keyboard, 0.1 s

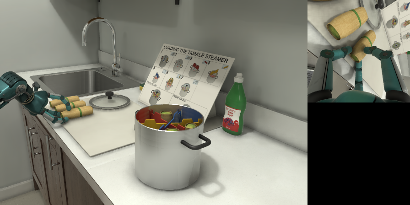R -342 415 974, 66 57 48, 74 -41 -54, 36, tips 0 -28 153, 20 12 153, -23 14 153. Camera 449, 1 35 94, 100 -2 0

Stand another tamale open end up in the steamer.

> f1 x18 thumb 0 4 -2 index -5 -3 -3 middle 5 -3 -3
